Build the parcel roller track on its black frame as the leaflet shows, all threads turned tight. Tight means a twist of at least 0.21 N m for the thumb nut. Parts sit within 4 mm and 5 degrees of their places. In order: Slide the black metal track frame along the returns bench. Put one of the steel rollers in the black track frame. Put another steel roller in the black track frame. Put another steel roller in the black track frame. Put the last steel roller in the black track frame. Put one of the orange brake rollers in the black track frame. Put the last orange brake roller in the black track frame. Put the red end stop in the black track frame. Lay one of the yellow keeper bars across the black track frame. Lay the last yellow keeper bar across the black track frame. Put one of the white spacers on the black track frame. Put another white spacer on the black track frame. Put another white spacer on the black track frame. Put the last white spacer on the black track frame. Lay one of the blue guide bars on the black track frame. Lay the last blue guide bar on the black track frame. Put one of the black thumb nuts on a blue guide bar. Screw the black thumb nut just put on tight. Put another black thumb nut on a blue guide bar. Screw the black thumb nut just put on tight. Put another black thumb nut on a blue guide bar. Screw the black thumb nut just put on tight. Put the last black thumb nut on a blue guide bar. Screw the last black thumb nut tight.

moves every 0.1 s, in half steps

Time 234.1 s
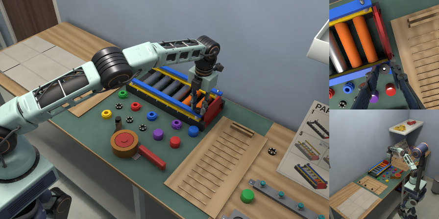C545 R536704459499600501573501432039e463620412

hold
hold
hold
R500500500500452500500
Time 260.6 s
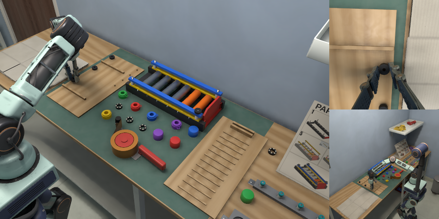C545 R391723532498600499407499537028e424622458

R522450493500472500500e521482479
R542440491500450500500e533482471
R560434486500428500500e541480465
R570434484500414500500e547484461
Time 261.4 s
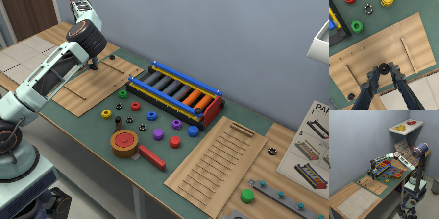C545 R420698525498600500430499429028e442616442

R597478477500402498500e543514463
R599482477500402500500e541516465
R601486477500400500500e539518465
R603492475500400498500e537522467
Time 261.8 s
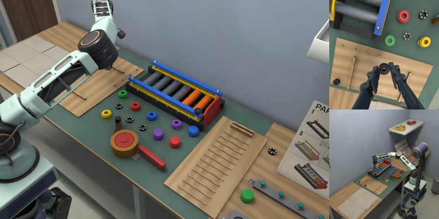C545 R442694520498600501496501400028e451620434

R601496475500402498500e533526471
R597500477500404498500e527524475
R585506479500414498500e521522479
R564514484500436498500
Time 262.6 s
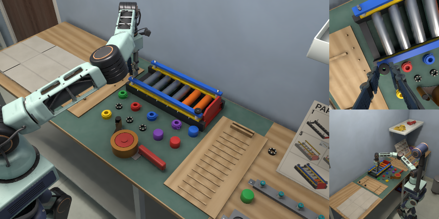C545 R466699514498600501570502429028e459628427

hold
hold
hold
R498508500
R498516500
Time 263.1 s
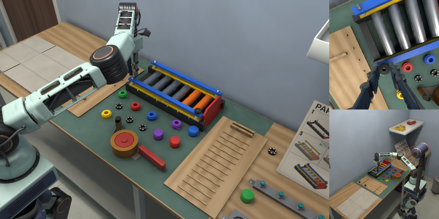C545 R466699514498600501570502429028e459628427

R498518500
R500514500
R500508500
hold
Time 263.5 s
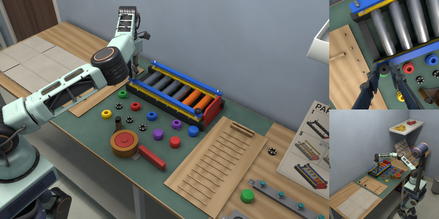C545 R466702514498600501570502429028e459629427

hold
R500506500
R500512500500508500500
R500510500500548500500e502504500
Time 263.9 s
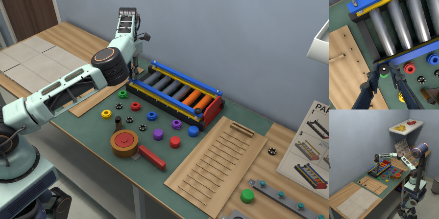C545 R466704514498600501565502424028e459630427

R502504500500592498500e498496502
R502504500500612498500
R502504500500616500500
R502504500498618500500e492486502
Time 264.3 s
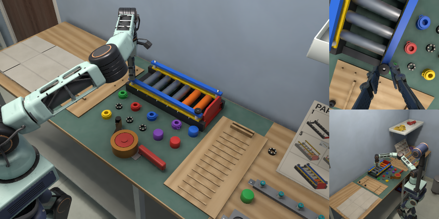C545 R465704515498600501487501401028e458627427

R502504500498616500500
R502504500500616500500e494486502
R502502500498616500500
R502502500498614500500e490486506
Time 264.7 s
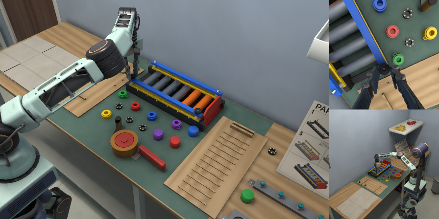C545 R465704515499600500416499446028e457624428

R502502500500618500500
R502502500500618500500e490484502
R502502500498618500500
R502502500498616500500e488484504
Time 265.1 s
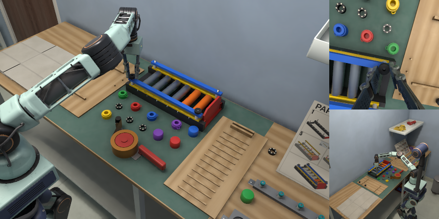C545 R466704515498600500405498530028e454620429

R502502500500616500500
R502500498500616498500e490482502
R502500500500618498500
R502500500500616500500
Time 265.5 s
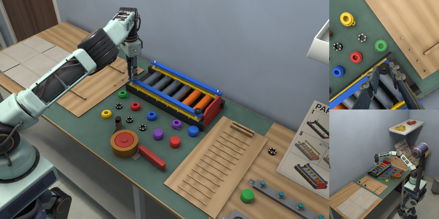C545 R466704515498600500463499593027e452616430

R502500500500616500500e486482506
R502500500500616500500
R502500500500616500500
R502500500498618500500e482482509
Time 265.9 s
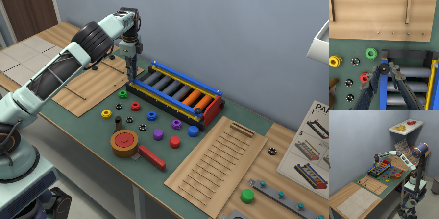C545 R466704514497600501547500588027e448612431

R502498500498616500500
R502498500498618500500
R500498500500610498500e480482511
R502498500500584498500
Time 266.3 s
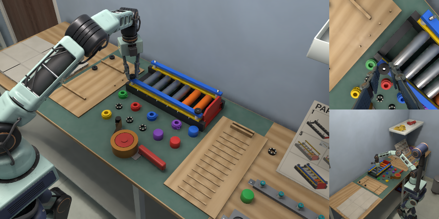C545 R466705514498600501597502524027e444608433

R502498500500560500500
R502498500500548500500
R502498500500544500500
R500498500500542500512e463478521
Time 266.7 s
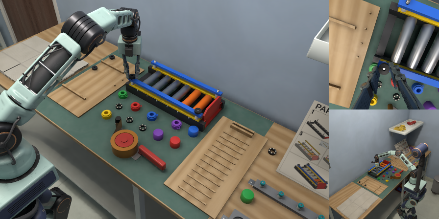C545 R466705514498600501599502488027e442606434

R500496500500528500500e455474525
R500496500500512498500
hold
hold
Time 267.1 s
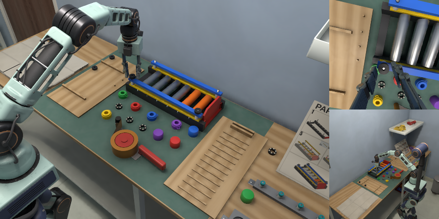C545 R466704514498600501598502479039e436603437

R500500502
hold
hold
R498500498498452500500e496500504
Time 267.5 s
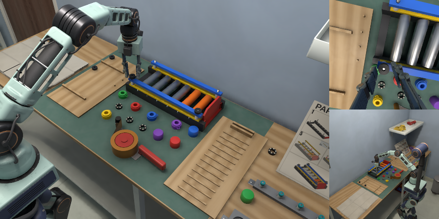C545 R466704514499600501599502483039e436603437

R498500498498402500500
R498500500498384500500
R500500500500386500500
R502500500500382500500e526514485
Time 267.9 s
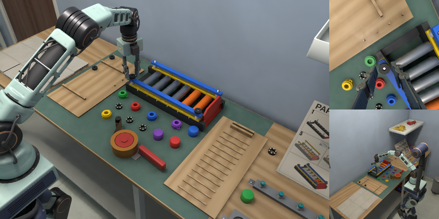C545 R465704514499600500577501564039e438604436

R500500498500384500500
R502502498500384500500
R500500500500384500500e524518489
R500502500500384500500
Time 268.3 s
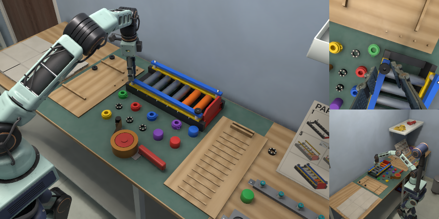C545 R465704514499600500500500600039e443607433

R502502500500384500500
R500500500498384500500
R498500500498382502500e522522493
R500500500500384502500
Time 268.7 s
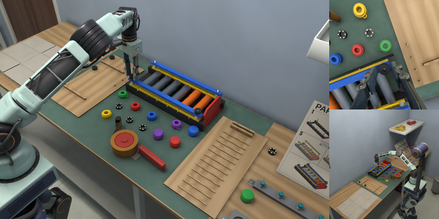C545 R465704514498600500423499564039e448611432

R502502500500384500500e520522489
R500502500500384500500
R500502500500384500500
R500500500500384500500e516520494
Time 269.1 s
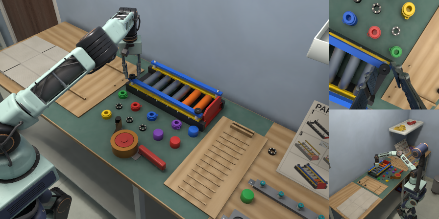C545 R466704514499600500402499481039e451615430

R500500500500384500500
R500500500500386500500
R500500500500382500500e514520496
R500502500500384500500
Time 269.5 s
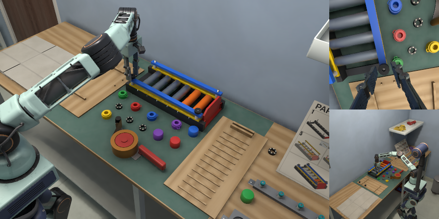C545 R466704514498600500451499413039e454619428

R500502500500386500500
R498500500498384500500e510522500
R498500500498384500500
R500502500500384500500
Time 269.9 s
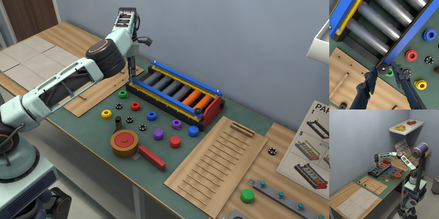C545 R465704514499600500536500407039e457624428

R500500500500392502460e508518496
R500500500500432502500
R502502500500476500500
R500500500
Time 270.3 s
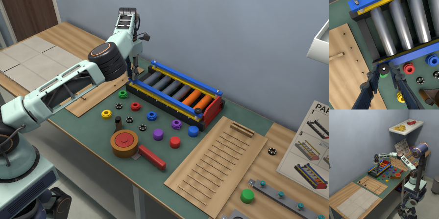C545 R465704514498600500571501429027e458626428

hold
hold
R502500500500510500500
R502500500500550500500
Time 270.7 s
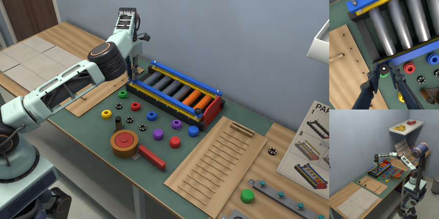C545 R465704514498600500565501424027e458626428

R502500500500592498500e494486500
R502500500500614498500
R502500500500616498500
R502500498500620498500e490480502
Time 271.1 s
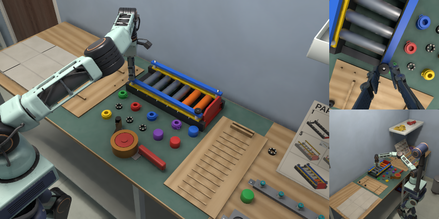C545 R465704515498600500489500401027e456622428

R504500498500618498500
R504500498500620498500e490482504
R504498498500618498500
R502498496498616500500
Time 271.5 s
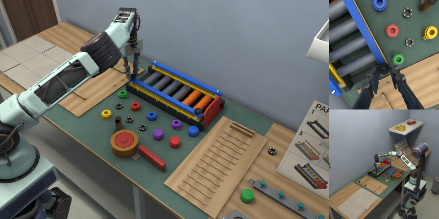C545 R465704515498600501416499445027e454619429

R502498496498618498500e486482506
R502498496498618498500
R502498496498616500500
R502498496498618500500
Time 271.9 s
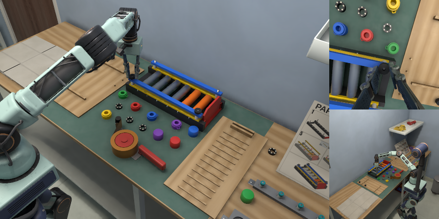C545 R466705515498600501404498529027e451614430

R500498496498618500500e482480505
R500498496498620500500
R500498496498620500500
R498498496500616500500e482482507
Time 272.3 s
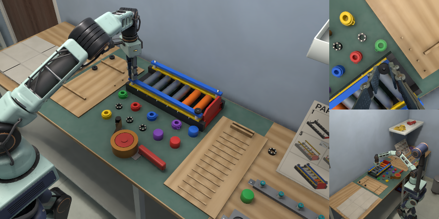C545 R466705515498600500462499592027e446610432

R498496496500616500500
R498496496498618500500
R498496498500618500500e480484511
R498496498500618500500
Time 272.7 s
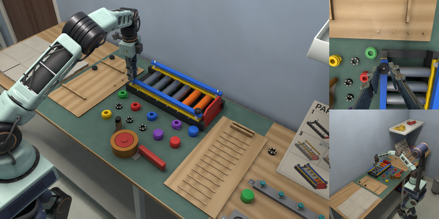C545 R466705514498600500547500588027e442607434

R498496498500616500500
R498496500500616500500
R498496500500616500500e478488513
R498496500500616500500
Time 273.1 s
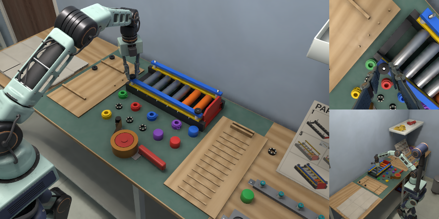C545 R466705514498600500598502519027e437604437

R498496502500608500513e469486519
R498494502500568500500
hold
hold
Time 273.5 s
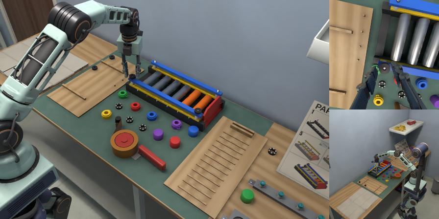C545 R465704514498600500598502478040e433602439

hold
hold
hold
R500500500500452500500
R500500498500402500500
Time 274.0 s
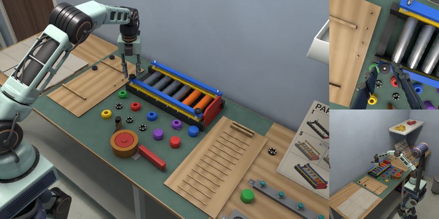C545 R465704514498600500600502503040e434602439

R502500498500386500500
R502500500500384500500
R502500500500384500500e524514487
R500500500500384500500
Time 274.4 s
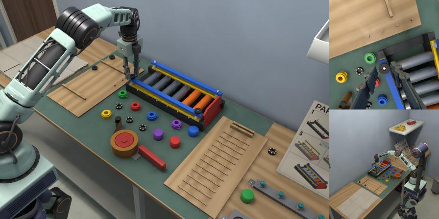C545 R466704514498600500561501579040e438604436

R500502500500384500500
R500502500500384500500e526516487
R500500498500382500500
R502500498500384500500
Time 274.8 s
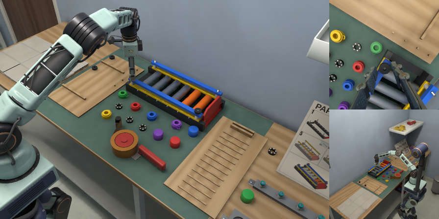C545 R466704514499600500478499598040e443607434

R500500500500386500500e522518493
R500502502498386500500
R500502500500384500500
R498500500500382502500e522522489
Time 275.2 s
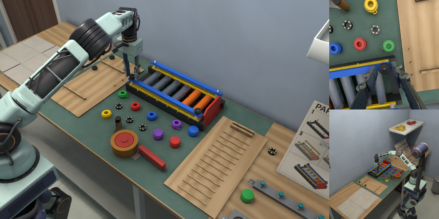C545 R465704514499600500411499546040e447610432

R500500498500384500500
R502502500500384500500
R500500500500384500500e518522495
R500500502498384500500
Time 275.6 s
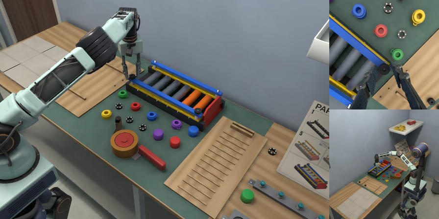C545 R466704514498600500408499460040e451615430

R500502500498384500500
R498502500500386500500e516520494
R498500500500384502500
R500500500500386502500
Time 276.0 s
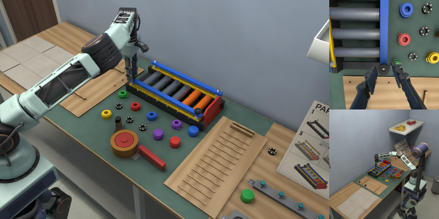C545 R465704514498600500471499404040e454619429

R500502500500384500500e512520496
R500500500500382500500
R500502500500382500500
R500502500500390500460e510520496
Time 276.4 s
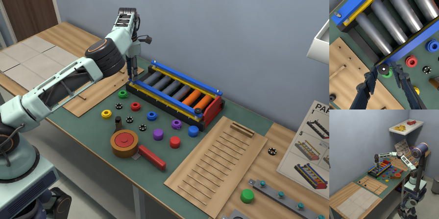C545 R465704514499600500555501417040e456623428

R500502500500434500500
R500502500500478500500
R500500500
hold
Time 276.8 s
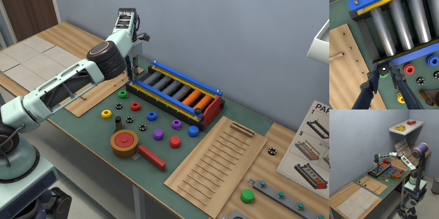C545 R465705514499600500571501429027e457625428

hold
R502500500500508500500
R502500500500550500500
R502500500500594500500
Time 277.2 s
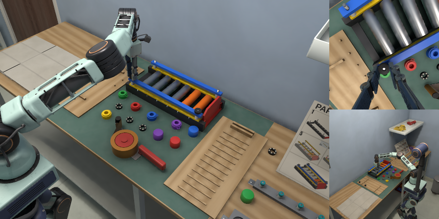C545 R465705514498600500551501414027e457624428

R502500500500614500500e492484502
R502500498500618500500
R502500498500618498500
R502498498500616498500e490482502
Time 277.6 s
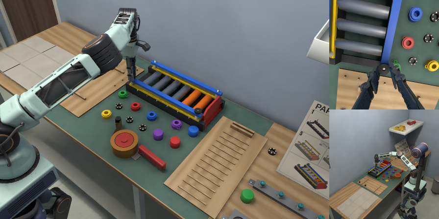C545 R465705515498600500467499406027e454620429

R502498498500620498500
R502498498500618498500
R502498496500620498500e488480504
R502498496500618498500
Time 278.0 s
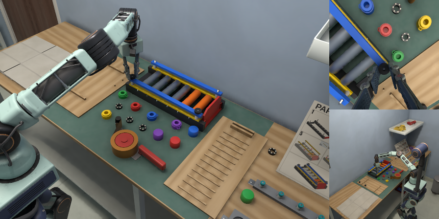C545 R465705515498600500406498466027e452617430

R502498496500616498500
R502498496500618498500
R502498496498620498500e482480507
R500498496498618498500
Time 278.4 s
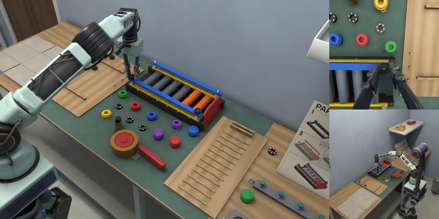C545 R466705515498600501413498550027e449613431

R500498496498620498500
R500496496498618500500
R500496496498618500500e480482509
R498496496498618500500
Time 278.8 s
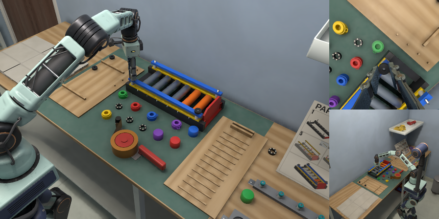C545 R466705514498600501484499599027e444608433

R498496498498618500500
R498496498498616500500e476486511
R498496498498618500500
R498496498498618500500
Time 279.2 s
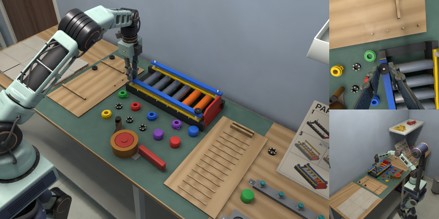C545 R466705514498600501565501576027e440605436

R498496500498618500500e476488513
R498496500498618500500
R498494500498618500500
R498494500498610500513
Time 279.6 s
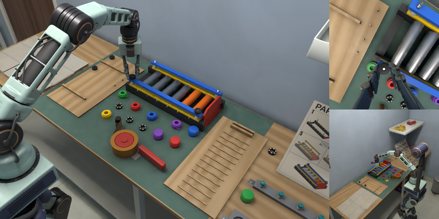C545 R466706514498600500600502499027e434602439

R500494500500566500500
R500496500500524500500
hold
hold
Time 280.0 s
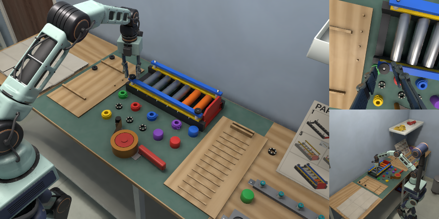C545 R466705514498600500598502479040e432601440

hold
R500498500500452500500
R500498500500402500500
R500498498500384500500
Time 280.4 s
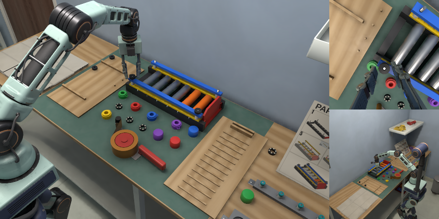C545 R465704514498600500597502525040e434602439

R500500498500384500500e526512485
R500500500500384500500
R502500500500382500500
R500500500500384500500e526514487
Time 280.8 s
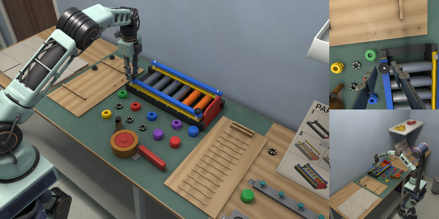C545 R465704514499600500543500590040e438604436

R500502500500386500500
R502502500500384500500
R500500500500382500500
R500500500498384500500e524520489
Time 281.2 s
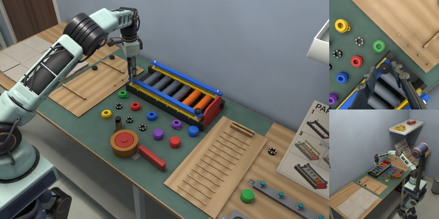C545 R466704514499600500457499590040e443607433

R500500500498384500500
R502502500500386502500
R500500500500384502500
R500500500500384500500e520520491
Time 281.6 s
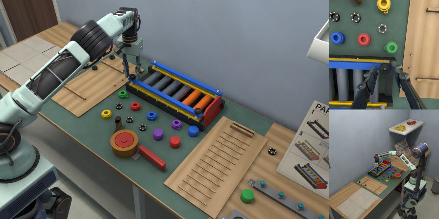C545 R466704514498600500404498526040e448611431

R498500500500384500500
R500502500500382500500
R500502500500382500500e518522493
R500502500500384500500
